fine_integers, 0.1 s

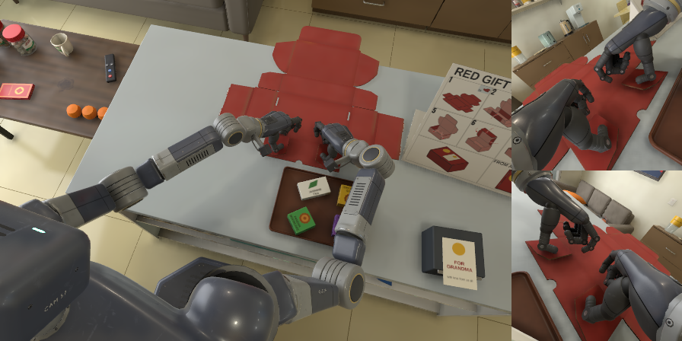R 587 -286 15, 7 34 -94, 82 52 25, 31, tips 19 15 107, 16 79 108, 6 44 74, -10 40 66, -21 39 60. L 587 -194 16, 6 -35 -93, -81 53 -25, 31, tips 19 -15 107, 16 -79 108, 6 -44 74, -10 -40 66, -21 -39 60. Base. Camera 87 -263 952, 37 14 -92, 25 -97 -4
58653,-28640,1542,-14065,-26470,-5120,3150,1940,1463,10726,1597,7854,10840,613,4371,7431,-970,4004,6620,-2124,3913,5991,58734,-19403,1558,13700,-26499,5251,3110,1946,-1527,10725,1593,-7916,10834,632,-4359,7420,-968,-3993,6638,-2123,-3913,5991,0,0,0

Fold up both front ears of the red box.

58711,-28592,1377,-14027,-26717,-4728,3268,1340,1363,10726,1598,7862,10844,614,4369,7363,-971,4005,6620,-2147,3917,5954,58700,-19307,1393,13675,-26733,4693,3251,1423,-1395,10748,1594,-7929,10838,632,-4354,7355,-969,-3994,6638,-2147,-3917,5953,-11,-6,2
